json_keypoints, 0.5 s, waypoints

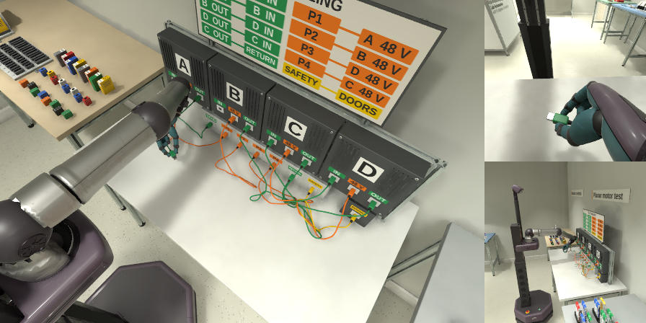R 511 125 895, -22 -52 -82, -92 38 1, 4, tips 16 34 124, 16 61 125, 7 45 63, -10 43 56, -22 41 51. Base. Camera 150 -438 1760, 47 32 -83, 60 -80 3
{"arm": {"points": [537.7, 187.0, 994.2, 522.2, 119.9, 895.2, 499.6, 129.3, 895.4], "thumb": [15.9, 33.7, 124.2], "index": [15.8, 61.0, 125.0], "middle": [6.8, 45.2, 62.7], "ring": [-10.0, 42.7, 56.2], "little": [-21.6, 41.5, 51.1]}, "base": [0.0, 0.0, 0.000]}

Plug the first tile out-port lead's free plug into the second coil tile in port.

{"arm": {"points": [549.8, 183.8, 1018.9, 558.9, 115.5, 920.2, 538.9, 115.4, 920.4], "thumb": [16.9, 40.9, 122.1], "index": [16.5, 52.7, 123.1], "ring": [-10.1, 42.9, 56.0], "little": [-21.0, 40.7, 51.7]}, "base": [0.1, 0.6, 0.000]}
